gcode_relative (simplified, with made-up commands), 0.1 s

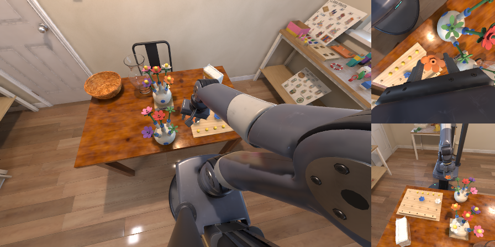R 318 83 250, 19 18 -97, 25 94 23, 52. Base. Head -8 60. Camera 6 145 745, 50 -7 -86, -13 -99 0

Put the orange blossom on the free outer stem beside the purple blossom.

G91 G1 X-10.3 Y11.0 Z14.9 A0.7 B-0.9 C0.8 S44.5
